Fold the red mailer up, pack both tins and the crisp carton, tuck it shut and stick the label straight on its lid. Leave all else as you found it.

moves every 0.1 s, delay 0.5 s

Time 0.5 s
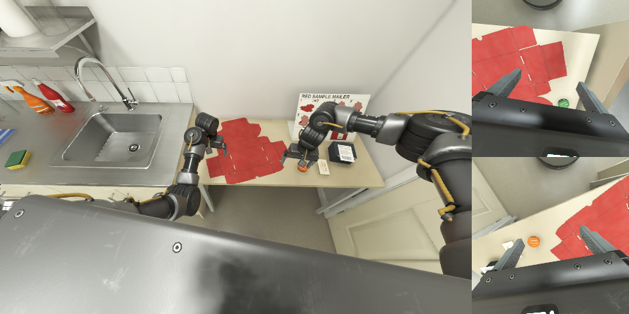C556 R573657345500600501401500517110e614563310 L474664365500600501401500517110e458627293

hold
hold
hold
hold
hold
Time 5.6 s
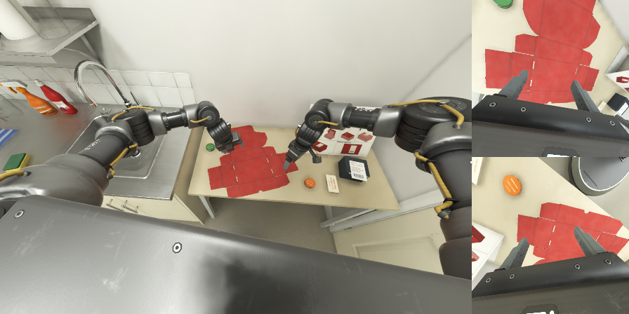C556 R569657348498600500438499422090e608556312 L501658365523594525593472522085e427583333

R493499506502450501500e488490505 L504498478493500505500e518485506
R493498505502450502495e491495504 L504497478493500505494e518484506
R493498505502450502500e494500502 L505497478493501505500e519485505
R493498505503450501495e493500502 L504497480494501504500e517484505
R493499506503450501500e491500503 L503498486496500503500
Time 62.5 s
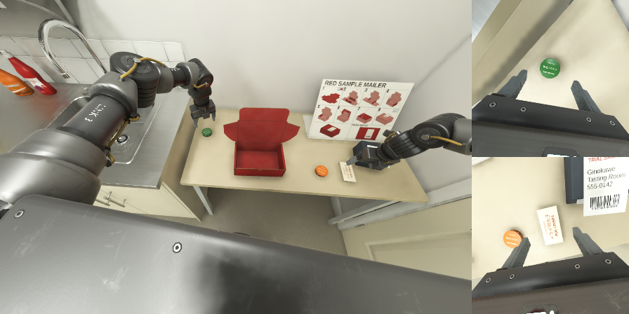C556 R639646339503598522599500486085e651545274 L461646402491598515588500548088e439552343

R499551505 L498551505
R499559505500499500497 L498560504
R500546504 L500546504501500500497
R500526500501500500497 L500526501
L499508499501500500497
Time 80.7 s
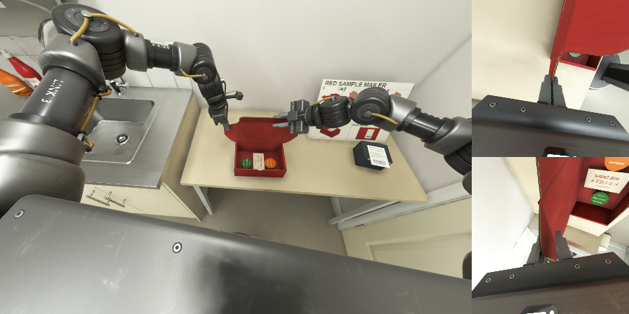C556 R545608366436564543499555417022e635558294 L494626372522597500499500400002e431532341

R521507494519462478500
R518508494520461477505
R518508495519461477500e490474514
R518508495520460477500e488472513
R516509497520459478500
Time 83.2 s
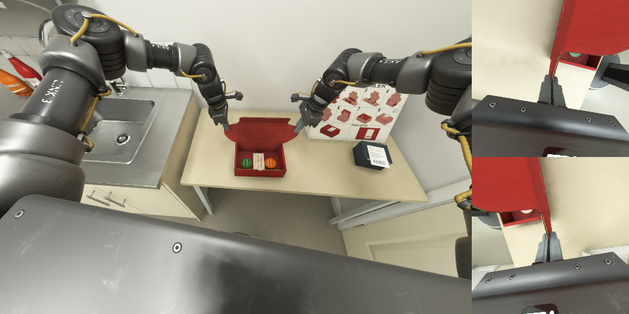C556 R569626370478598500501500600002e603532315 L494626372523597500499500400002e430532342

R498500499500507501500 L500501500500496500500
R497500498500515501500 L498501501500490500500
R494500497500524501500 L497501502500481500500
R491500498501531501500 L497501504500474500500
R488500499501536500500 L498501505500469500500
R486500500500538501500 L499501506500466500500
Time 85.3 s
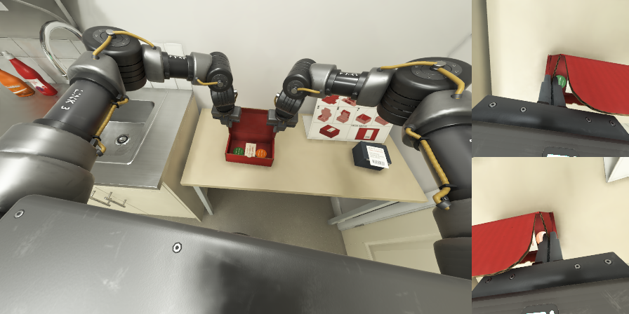C556 R548628372504595531599500486002e592543319 L495628379506595531598500482002e437540343

R498513491517500497520 L498515491517500497500
R499508495510500498500 L499509495510500498500
hold
R500500500
R500501498
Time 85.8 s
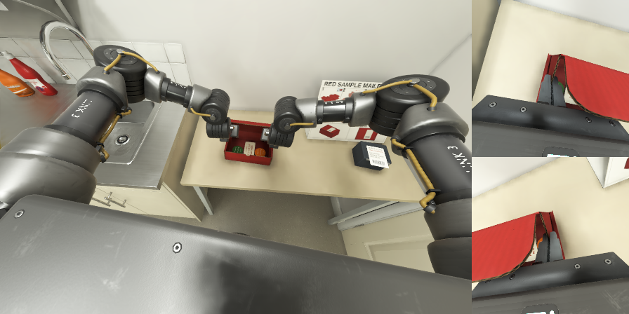C556 R545635365512574567598502479002e588553319 L494635373510573567599497488002e437551343

R498510486500498499500e491505500 L500501499500500500500
R497518473499496498496e484505502
R500508468500492502500e503497500
R505492470500489507500e535486495
R510483471499488510494e566485486
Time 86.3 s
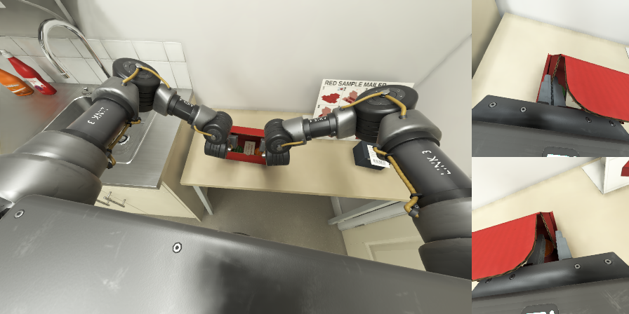C556 R544637363514564575598503480022e585557319 L494638371511564576599497488002e439555342

R510480478498488510500e578482477
R508477489498490510500e576482471
R505474498498490510500
R503473501498490510497
R503467513497490510500e545483470
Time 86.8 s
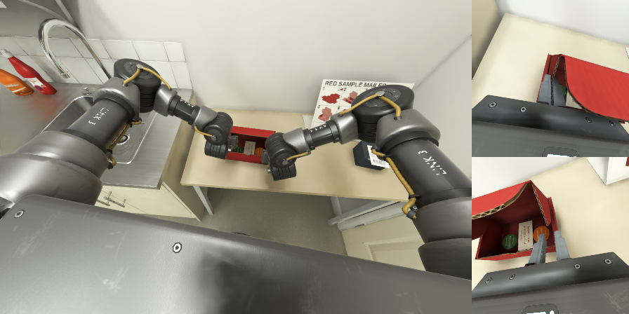C556 R545640352504565576599506490018e588556319 L494638371512564576599497487002e440556342

R504460530495491510500e531473477
R504455543493492511500e520463482
R503454546491492511492e510464489
R489465539488493511500e494474502
R468483528484494511500e475487518
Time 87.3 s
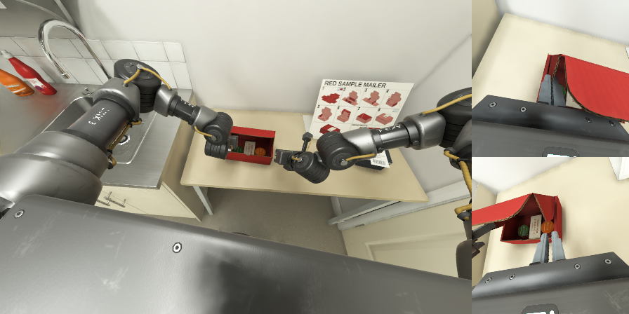C556 R549629346478567571597524508008e625546303 L494638371511564576599497487002e440556342

R452503516482496509500e462500528
R446515506483497507500e458507529
R450521499486499505500
R460521497489500503500 L500501500500500500520
R476515497494500501500
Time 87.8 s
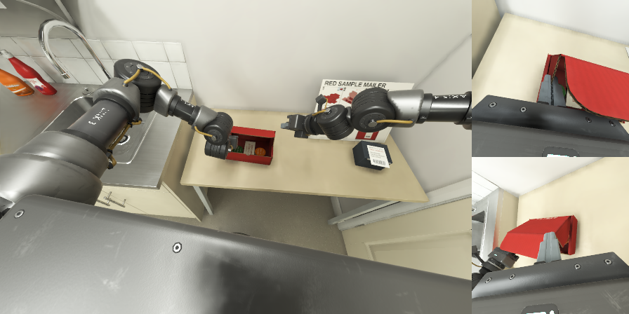C556 R547609365456571555589543515000e625532302 L494638371511564576599497488002e439556343

R490507498
R498501500500500500500
L500499500
L498505493500501500500
L495515480500502501510
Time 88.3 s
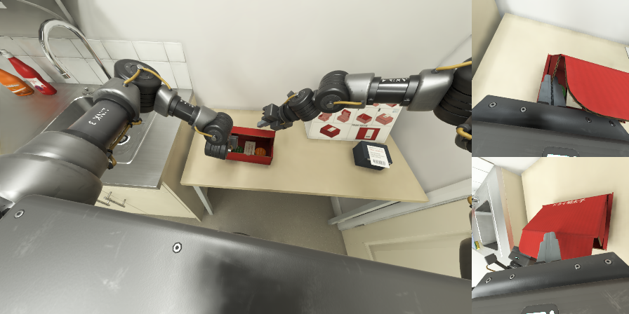C556 R524617367448578535584554505000e608537313 L494638371511564576599498487002e440556342

R499502498 L488517477498505501500
R499504496 L481510485497508500500e459496499
R499506494 L474502494496510499500e437481496
R499506494 L471500495495510499500e433480493
R498507493 L474495499494511498515e436481487
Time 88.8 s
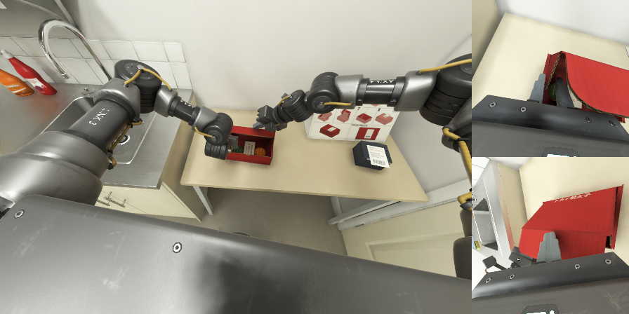C556 R522618367448578534584554504000e607538313 L493640369512564576599498487029e440559342

R498513489 L481487514491515500500e437480484
R498519485 L491477532489519502513e452476484
R498522484 L503469546490517504500e482469495
R498523485 L513468550490514505513
R499522488 L522469551490512506500
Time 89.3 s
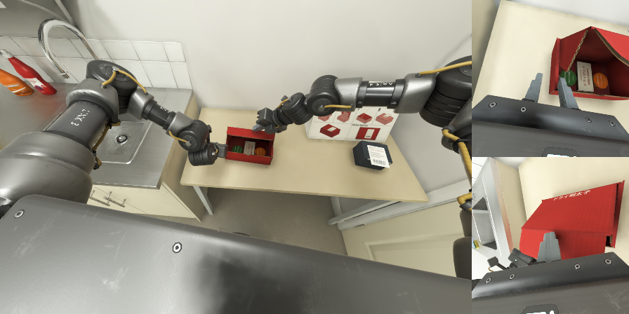C556 R522619365448578535584554504000e608539313 L483644362522569569596497473039e415553339

R499519491 L527475547489512505512
R500514494 L537493534485512500500
R499509496 L547513519480513494509
L553529505477512490500
L553535498477511488507
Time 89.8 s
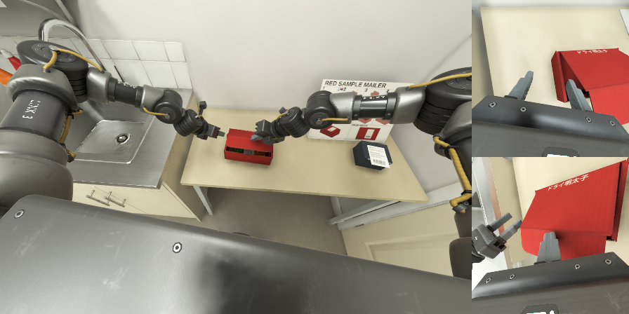C556 R521628358448578535584554505000e609546313 L482631381534581548586495449072e409539337

L550536493479509489500
L545533491483507491500
L536529487490504494500
R500498500 L528525486
R500490501e500488501 L514516491
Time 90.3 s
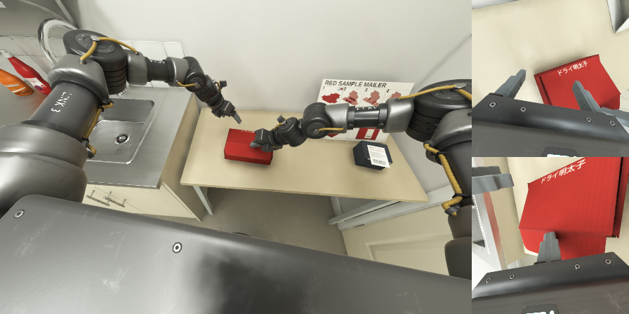C556 R520634355448578535584554504000e609549313 L504634393547588513572471437100e435548343

R497481499499500500500e499483501
R486483480494500501500e496486503
R475492458487500502500e490494505 L499501500
R470502448482500503500e485501507
R472509453479500504500e483506507
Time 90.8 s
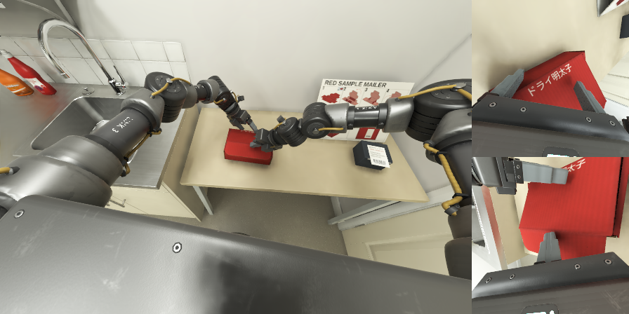C556 R520633355448578534584554504000e608548313 L523650387557582490562450439100e456564339

R483522472475500505500
R493531489473499505500
R500524500482500504500
R501509501493500502500
R500501500499500500500
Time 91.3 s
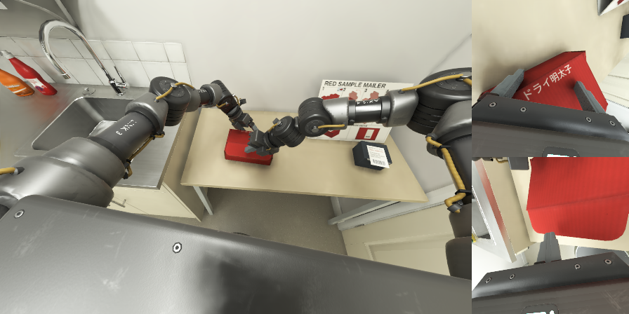C556 R511629340445581520582557494000e603545315 L523650387557582491562450439100e456565340

hold
R500500500
hold
hold
R504502512 L501501500
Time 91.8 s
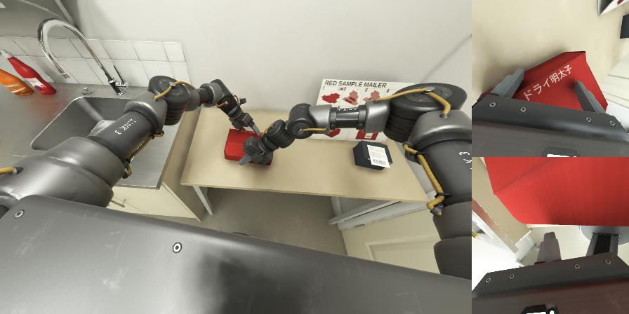C556 R508638334441580495579557477000e600553316 L523650387557582491562450439100e456565339

R507504522500499500500 L502500499
R507508521501499500500
R504510512502500500500 L501500500
R503510510505501499500 L500500499500500501500
R503509513507501498500 L500499499
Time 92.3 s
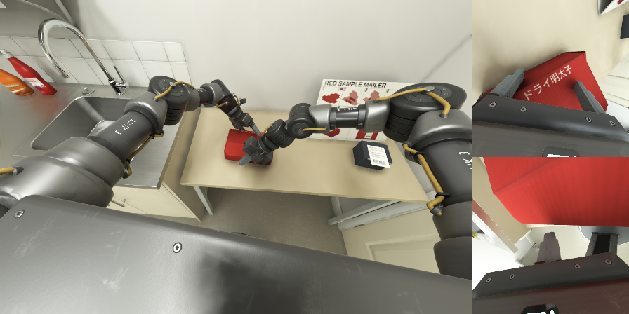C556 R508638335441581495579557477000e600553316 L523650387557582491562450439100e456565340

R504507518509500498500 L500499499
R504505521510500498500 L500499499
R504506522511501498500 L499500498
R504507522511501498500
R505505524513501498500
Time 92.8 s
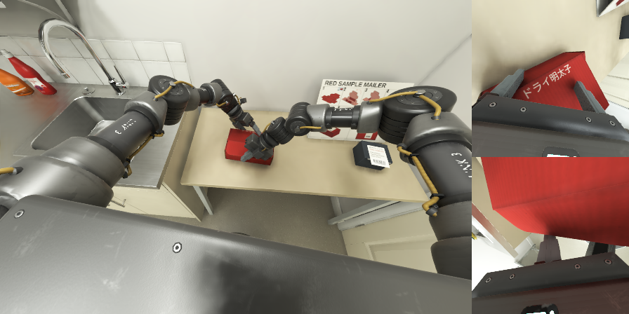C556 R510642342441581496579557479000e599555316 L524649387557582491562450440100e456564340

R505502526515501498500e500499500 L499504498
R504501519516501498500 L499507498
R502500509515500498500 L499509497
L499512497
R501499502504500499500 L500514498
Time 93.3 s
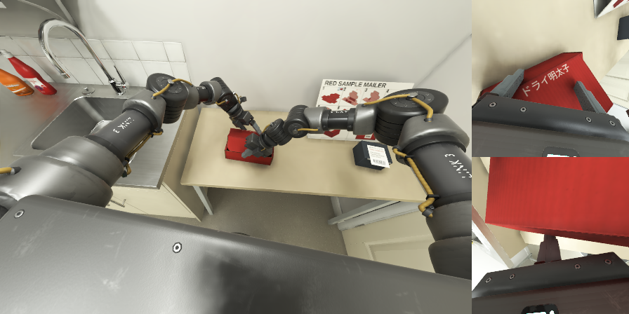C556 R512646351444582510582557489000e597557316 L524648388558581491562449440101e455563340

R500498501 L499515498
R500498501 L499515496
L499515495
R500498502 L499516496
L499516496
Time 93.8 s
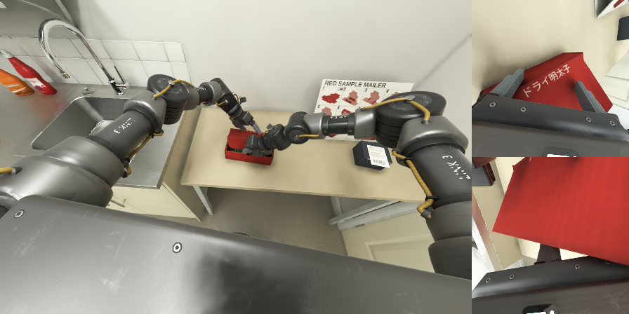C556 R513647356446580527583556500000e598558316 L524649388558581491562449440101e456565340

L500516497
hold
R501498503 L499515497
R500497499 L499516497
R500496495 L499517497
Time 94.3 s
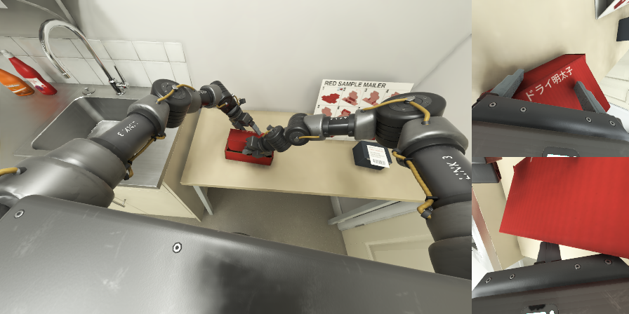C556 R512648356447580529583556500000e599558316 L524651388559580491561447441101e458567339

R499494491 L500516499
R498491489 L500512500
R499488496498499500500
R501487507496499501500
R503494520494500501500
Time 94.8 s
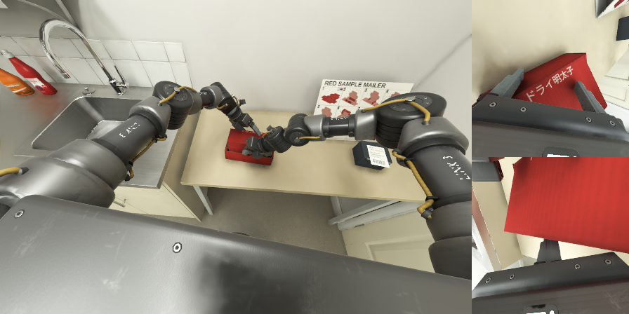C556 R512647354447580529583556500000e599558316 L524653388559580490561447441101e458569339

R505503526493500501500
R504512522495500501500
R502516513497500501500
R501517505e491509502
R501514502e494506501
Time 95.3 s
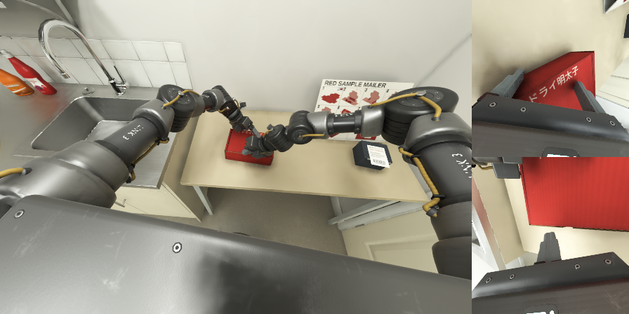C556 R512642353446580525583556499000e600554316 L524655387557581490562449440101e460569338

R500508500e496504501
Re499503500
hold
hold
hold
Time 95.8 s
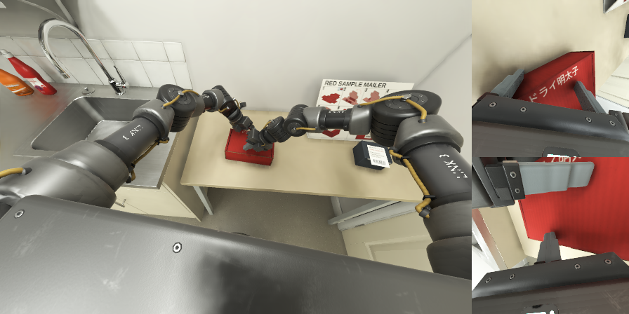C556 R513648361445581520582557495000e595558317 L524656387557581490562449440100e460570338

R510484489499502500510 L502477503
R521468478498504501509 L504455504500500501482
R534465467497507502500 L500450499500498501500
R543475460496509502505 L495465489499496502462
R551483462497511502500e557489469 L491480486499494502500
R556487470498514503505e559492462 L491489486499494502460
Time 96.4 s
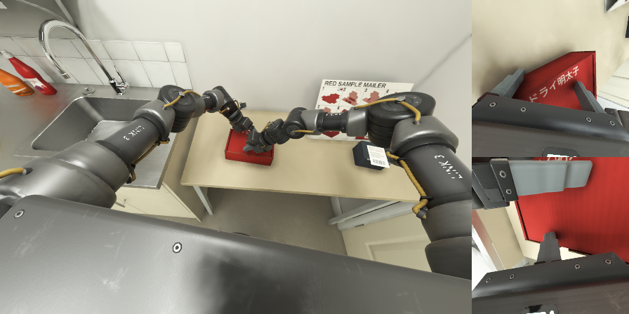C556 R514649361445581520582557495000e597558316 L524656387557582490562450440100e459568338

R562492481499517504500e558496456 L490494486498494503471
R566493489500519505500e554499451 L491494486498494503465e480488500
R567494494501519505500e549500449 L491494485498494503500e482490500
R567495495501520505504e542502447 L491494484498494502473
R567496495501520504500e538502445 L490494485498493502500
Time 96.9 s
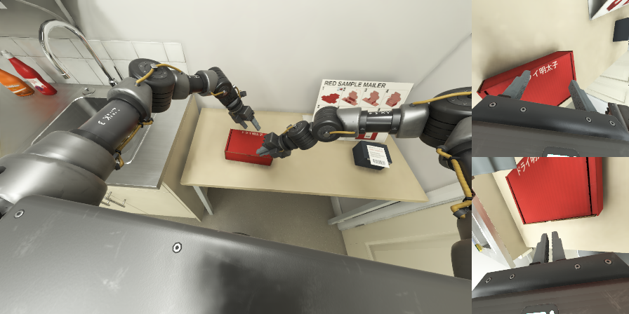C556 R534636344446580525578559480013e625549304 L522638384555583493567451444063e445554343

R567495496501521504500e532502445 L490495486498494502500
R567494496501521504500e528500445 L494497491499496502500
R568495496502521504505e524498446
R569496496502520504500
R568498496501520504500
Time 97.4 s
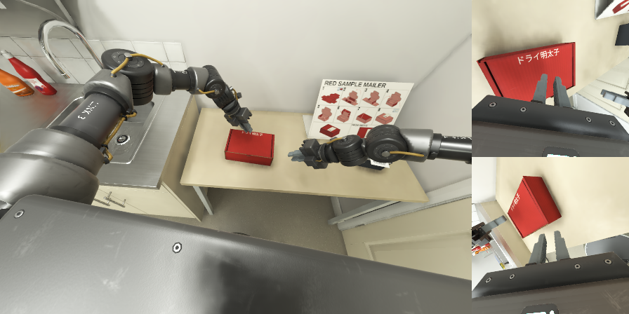C556 R567633340451576543562565456017e649549277 L517635376552586497575453453000e434550343

R567499496501520505500
R568501495501521505504
R569502494502521504500
R569502494502521504500
R569502494501521504500e502499478
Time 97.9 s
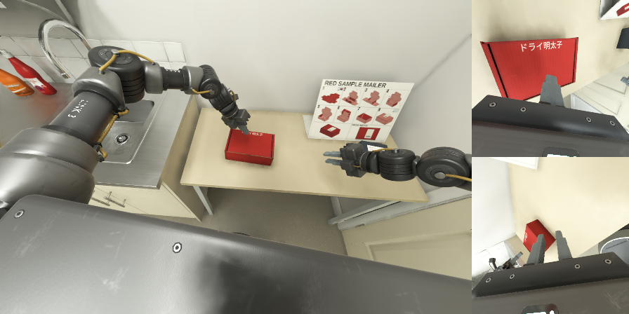C556 R602630338465571561538570439022e661549250 L516634373550587498578454458000e432548343

R568502495501520504504e501498484
R569502495502521504500e501498488
R564503494501519504500
R542501496501513502500
R517500498
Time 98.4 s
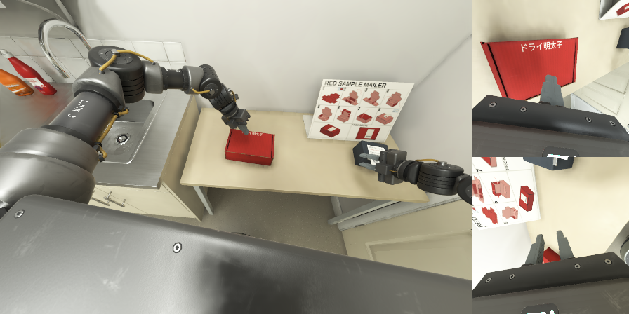C556 R637631336483568572508573433026e664550233 L516634373550587498578454458000e432548343

hold
hold
hold
hold
R499513500510496500500
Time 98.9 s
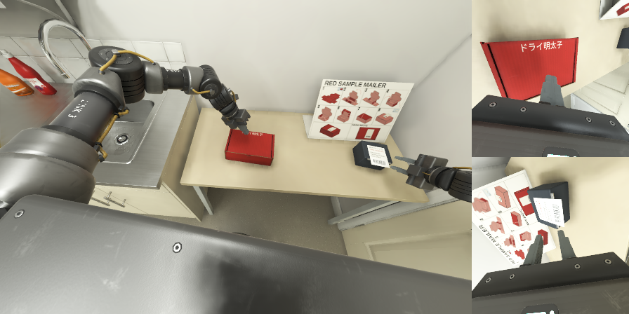C556 R666632333501566575484574435030e664549229 L516634373550587498578454458000e432549343

R499524500520493499500
R499530497525492498500
R500527499526492497497e490548525
R501527506525493497500e483563531
R502525515523494497500e473573531
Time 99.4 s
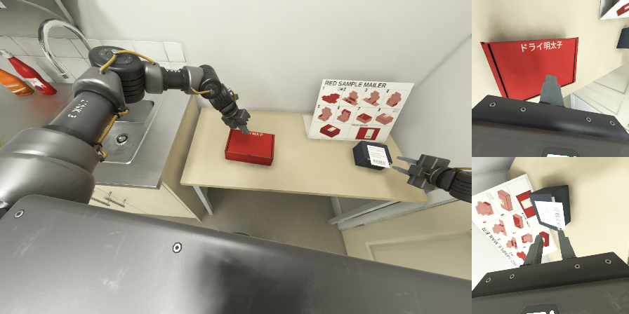C556 R666632334501565576484575436030e664550230 L516634373550587498578454458000e433549342

R501517522516497498496
R503508521507499499473
R503501514
hold
R500502501
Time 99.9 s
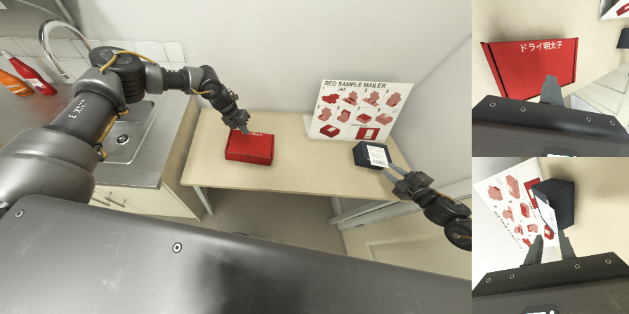C556 R666646335491529595493595470027e657576243 L516634373550587498578454458000e432549343

R500501500
R498489493
R496473484
R494453473
R492445469500500499500
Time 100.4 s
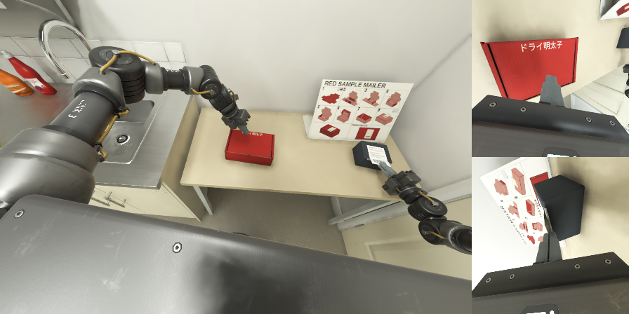C556 R668649342489519597495598480000e652585248 L516634373550587498578454458000e433549343

R493460477
R496482490
hold
hold
hold
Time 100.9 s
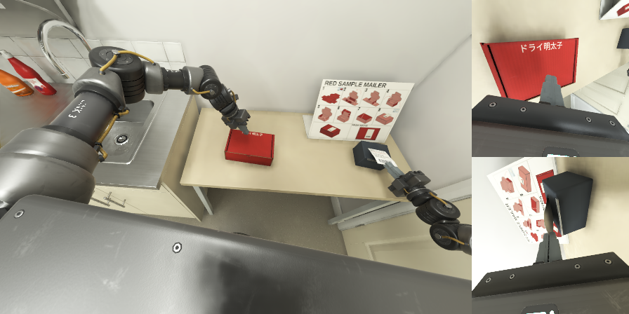C556 R666636335490520597495598480000e661567235 L516634373550587498578454458000e433549342

R475499505
R450498511501499500500
R436498515e499502512
R436500516500499500500e498505516
R437500516e496510520
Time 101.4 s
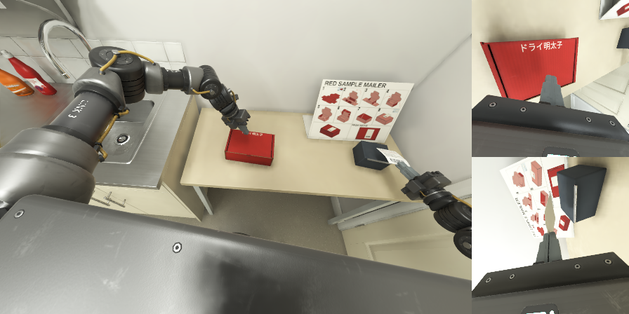C556 R664629331489520597496598479000e662563231 L516634373550587498578454458000e432549342

R438500514500498500500e494513523
R438499513e492516526
R438498514500498500500e489519530
R437499515
R437499516500498501500
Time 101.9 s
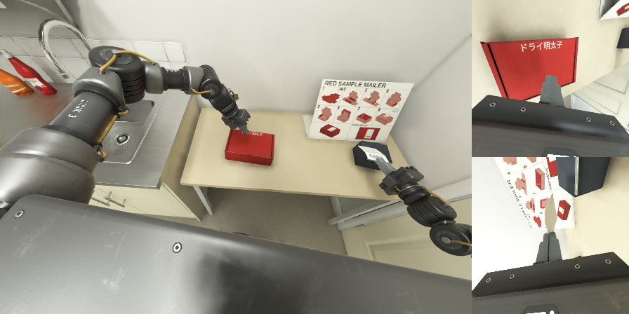C556 R639628337488519597496598480000e661565238 L516634373550587498578454458000e433549342

R437499515
R437499514500499500500e474529537
R438499514500499500500e470529539
R438499515e466530537
R437501515500499500500e461532535
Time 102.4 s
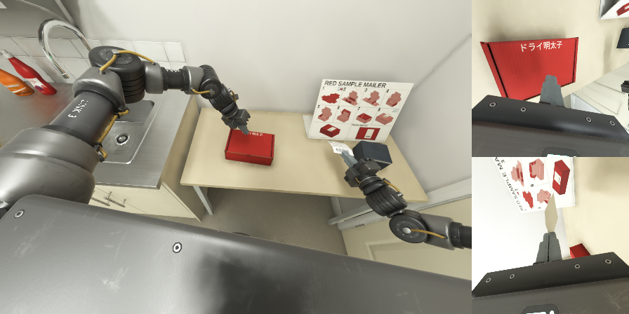C556 R607628344486520597496598480000e655575253 L516634373550587498578454458000e433549342

R437503514500499500500e457531533
R439505514500499500500e454530531
R438507514500499500500e450529529
R438508514500499500500e448526525
R438508514500499500500e446523522
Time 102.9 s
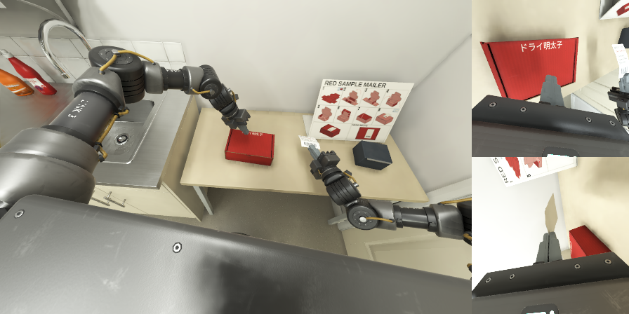C556 R575628351484520597496598480000e639591271 L516634373550587498578454458000e433549342

R438508515e445519520
R442509513500499500500e448515517
R463505508
R486502503
R500500500
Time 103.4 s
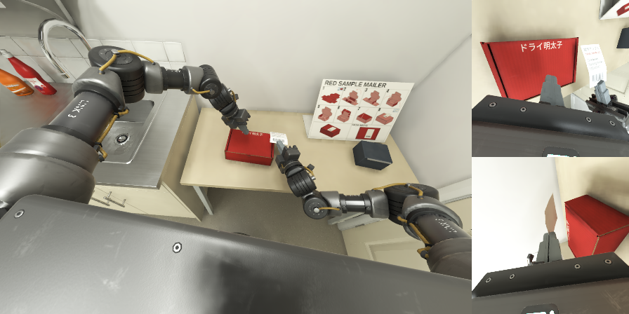C556 R543631358482520596497598479000e613605285 L516634373550587498578454458000e433549342

hold
hold
hold
R500509499 L522500518
R502517498 L543500534
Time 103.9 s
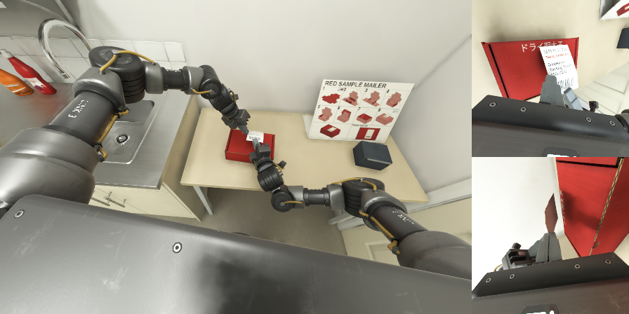C556 R524634363481519596497598480000e598609289 L516634373550587498578454458000e433549342

R503520496 L540500529
R503517496 L519502512
R498515495 L501514499
R495514495 L494528492
R497512496 L496526492
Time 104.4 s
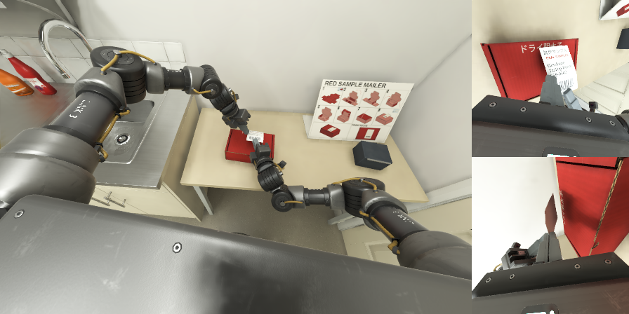C556 R525636363481519596497598480000e599610288 L522634378550586498578454458000e446550343

R501511498 L501514497
R502506499 L503510500
L501516500
L499517499
L498514500
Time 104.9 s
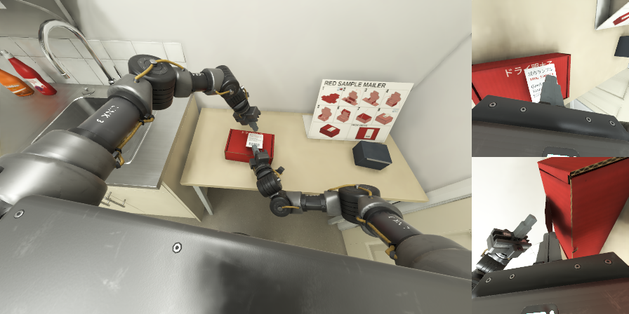C556 R524644361481519596497598480000e597614285 L528641381550587498578454458000e451556342

L500508500
L500505500500500500500
hold
hold
R500500499500500500510
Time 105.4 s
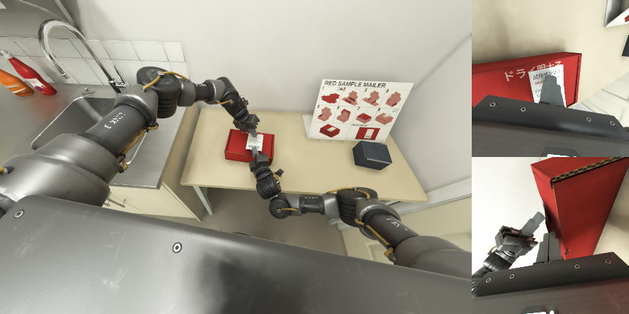C556 R524647360481519596497598480000e596615284 L528649381550587498578454458000e453561341

R500500500500500500509
hold
hold
R501499496e501499502
R502497489
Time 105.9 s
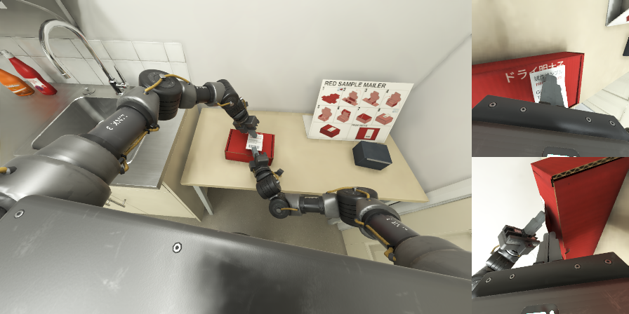C556 R524647360481519596497598480000e596615285 L528649381551586498578454457000e453561341

R504496485
R504496482e506509485
R504496485e505510483
Re503507489
hold
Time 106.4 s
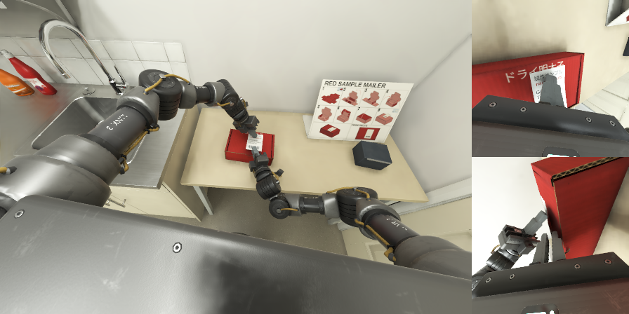C556 R524646359481519596497598480008e596614285 L528649381551586498578454457000e453561341

hold
R500500501
R502499500 L500503500
R516491494e518500488 L500499500
R535482487500500500504e536498477 L500494498
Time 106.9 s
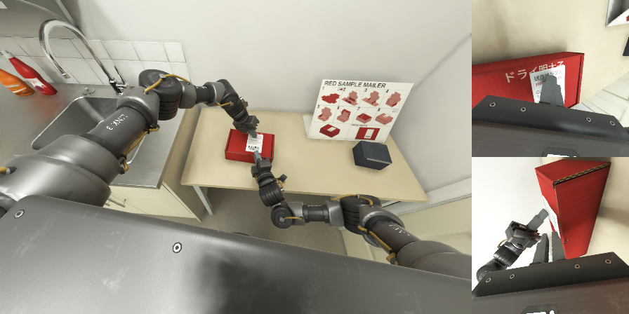C556 R526644352481519596497598480008e598618280 L527649381550586498578454457000e452561341

R548479482e548492473 L497491484
R551481480500500500506e550485477 L495492468
R552483480e550479478 L495501472
R549485481501500500536e548476478 L497511487
R533490489 L499512499
